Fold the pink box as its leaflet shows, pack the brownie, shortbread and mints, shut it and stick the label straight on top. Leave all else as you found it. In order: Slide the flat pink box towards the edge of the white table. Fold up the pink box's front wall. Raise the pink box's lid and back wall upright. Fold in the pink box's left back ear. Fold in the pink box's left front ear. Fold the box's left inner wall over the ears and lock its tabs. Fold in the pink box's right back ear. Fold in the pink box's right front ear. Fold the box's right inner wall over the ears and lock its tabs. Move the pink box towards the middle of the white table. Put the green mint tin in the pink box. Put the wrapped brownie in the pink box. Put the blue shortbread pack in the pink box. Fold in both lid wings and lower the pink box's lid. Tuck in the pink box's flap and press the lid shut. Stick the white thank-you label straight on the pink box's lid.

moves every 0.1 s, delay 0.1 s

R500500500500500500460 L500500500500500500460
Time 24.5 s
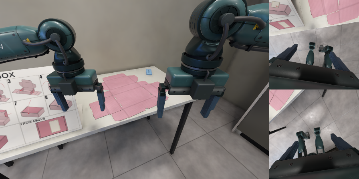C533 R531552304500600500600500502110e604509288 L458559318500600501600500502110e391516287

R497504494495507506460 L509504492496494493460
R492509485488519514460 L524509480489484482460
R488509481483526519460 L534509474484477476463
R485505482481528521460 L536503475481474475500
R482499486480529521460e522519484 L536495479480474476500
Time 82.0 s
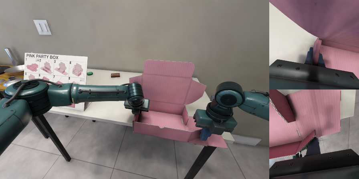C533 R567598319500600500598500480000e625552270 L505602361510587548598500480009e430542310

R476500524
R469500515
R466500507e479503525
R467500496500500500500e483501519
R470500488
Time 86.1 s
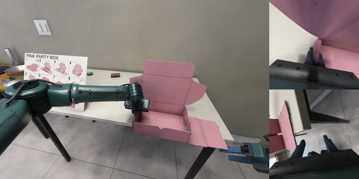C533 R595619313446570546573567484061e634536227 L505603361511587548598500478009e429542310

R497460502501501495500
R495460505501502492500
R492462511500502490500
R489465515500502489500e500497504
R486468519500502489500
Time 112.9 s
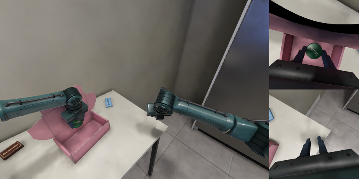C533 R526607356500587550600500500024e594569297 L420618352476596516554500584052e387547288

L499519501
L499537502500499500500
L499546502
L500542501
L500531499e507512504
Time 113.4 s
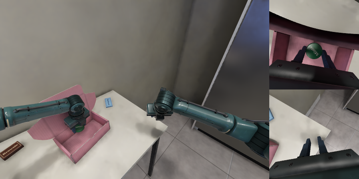C533 R526607356500587550600500500024e594569296 L420630353475596515553500585052e390553289

L500519500500500500508
L500507501
hold
hold
L500500500
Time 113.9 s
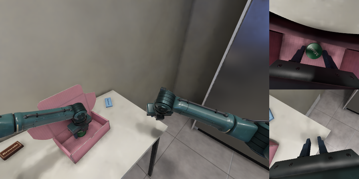C533 R526606356500587550600500500024e594569297 L420640353475596515553500585060e392557290

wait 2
L500474500
L500447499500500500508
L498437496e484472490
L496446488499500499500e484474488
L489463470498500497500
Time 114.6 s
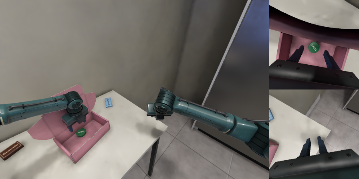C533 R526607356500587550600500500024e594569297 L419617351476596515553500585068e386547286

L483480451496500495500
L479490440495500493500
L477492439495501493500
L471492442495504494500
L464491447496508494500
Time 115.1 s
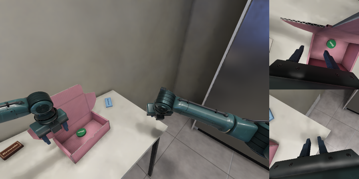C533 R526606356500587550600500500024e594569297 L409610325485598510554500584068e372543266

L458491454496512495500
L452493462496515496500
L446498476498522498500
L441504488501530500500
L441511499502534501500
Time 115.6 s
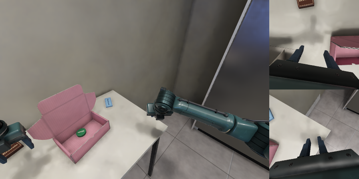C533 R526606356500587550600500500024e594569297 L384606306494600508577499564068e365540233

L443516508503534502500
L448521518504534501500
L453525526506534501500
L457527530507534500500
L459528530506534500500
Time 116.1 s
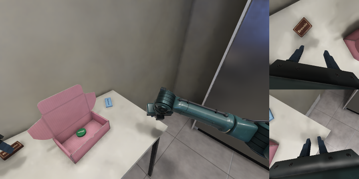C533 R526606356500587550600500500024e594569297 L356617313501598518600498507068e365540231

L461526529506532501500
L465524527506529501500
L475517520504521501500
L489509511502511500500
hold
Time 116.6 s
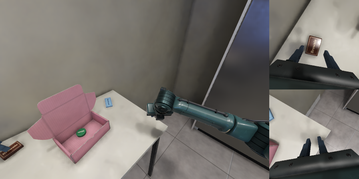C533 R526606356500587550600500500024e594569296 L338628325510597523592500460068e367547251

hold
hold
hold
L500502501
L502513502
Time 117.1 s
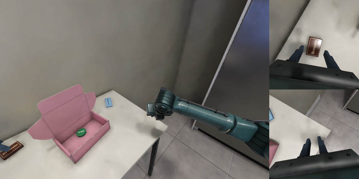C533 R526606356500587550600500500024e594569297 L338628326511597523591500459068e367547253

L504524504500500500497
L503528503e505510515
L501525501500500501497
L500514500
hold
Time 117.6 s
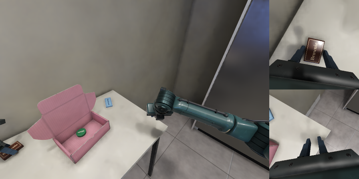C533 R526606356500587550600500500024e594569297 L340640327510597523591500459062e369551258

L500500500
L500500500500500500497
hold
L500500500500500500497
hold
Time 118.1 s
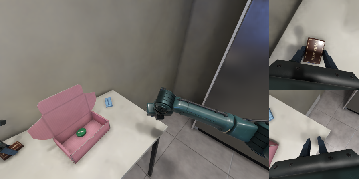C533 R526606356500587550600500500024e594569297 L339640327510597523591500459056e370552258

L500500500500500500497
hold
hold
hold
L500488501500500500497
L502476499500499500496
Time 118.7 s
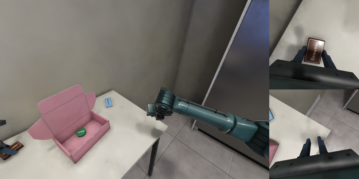C533 R526607356500587550600500500024e594569297 L340640327510597523591500459053e370552258

L512470490498490500500
L523472481497481500500
L530472477496475500500
L535470473495471500500
L540467471494468499497
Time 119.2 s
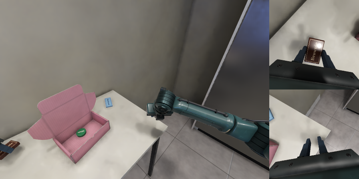C533 R526606356500587550600500500024e594569297 L350625319503598521599499486050e365543243

L542465469494466499496
L545466471494465500500
L551472479494465499500
L557480489495465498500
L561488499496466498500
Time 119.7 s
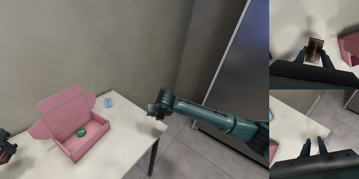C533 R526606356500587550600500500024e594569297 L374608306494599511588500547047e365539227

L561495509498468499500
L557502523500475501500
L552509535502482503500e508507564
L549515541503487505500e515508569
L547518542505491506500e523508569
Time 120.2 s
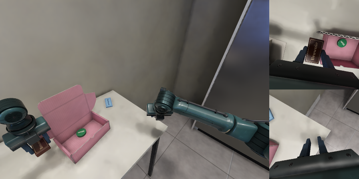C533 R526607356500587550600500500024e594569296 L404609317488599507558501581047e366543249

L545521541505495507500
L541520537505499506500
L526513522503500504500
L509505508
L500501501501500500500
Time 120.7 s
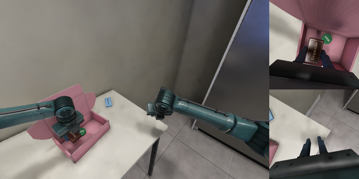C533 R526606356500587550600500500024e594569297 L423617334478597513553501585047e380547279

hold
hold
L500502500
L498518500500501500500
L497535500
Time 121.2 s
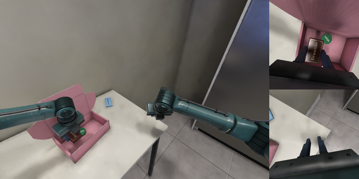C533 R526606356500587550600500500024e594569297 L423618334478597514553500585047e380547279

L498544500
L500542500
L500531499
L500519499500500500514
L500508500
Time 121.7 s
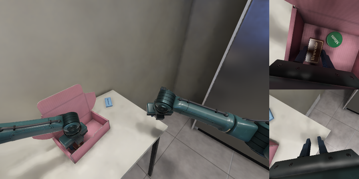C533 R526606356500587550600500500024e594569297 L422638334478597513554500584052e383556281

L500503500
hold
hold
hold
L500479500e496486499
L500458500500500500497
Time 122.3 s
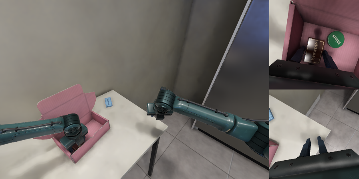C533 R526606356500587550600500500024e594569297 L422639334478597513554500584061e383557281

L501448500
L504450498500500500497
L511452496
L516457494500500500497
L512473496
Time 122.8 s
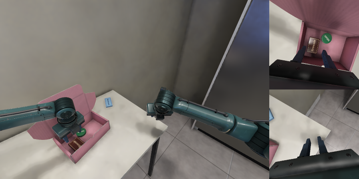C533 R526606356500587550600500500024e594569297 L424615333478597514554500584055e380547279

L504491499499500500497
L500500500
hold
B500499501
B502497508
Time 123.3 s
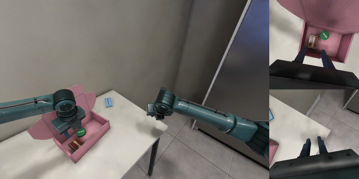C533 R526606356500587550600500500024e594569297 L427608332478597514554500584049e380545280

B506492521
B511487536
B516482550
B519478561
B521475569
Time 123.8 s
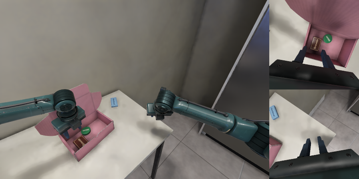C533 R526606356500587550600500500024e594569297 L427608332478597514554500584049e380545280

B522473573
B522474573
B522475570
B520477564
B516480555
